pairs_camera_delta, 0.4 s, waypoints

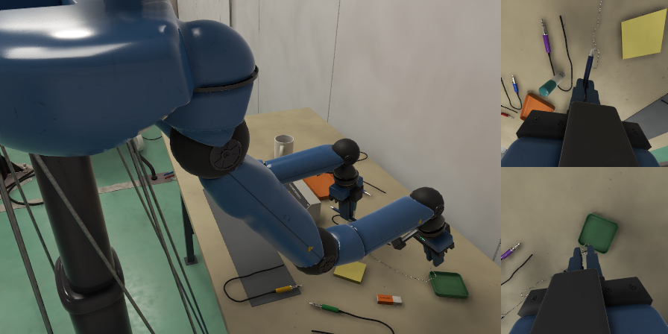R 488 240 1096, 36 70 61, 42 46 -78, 12. L 287 139 1237, 15 80 59, -76 47 -45, 8. Base. Camera 850, 0 -86 -50

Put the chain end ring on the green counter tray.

R: position x=+26 y=+44 z=+13 rotation rx=-0.4 ry=-0.3 rz=+0.5 grip=-4 | L: position x=+23 y=+70 z=+2 rotation rx=-2.2 ry=-2.0 rz=+3.4 grip=-8 | base forward=+0 left=+0 turn_left=+0.0
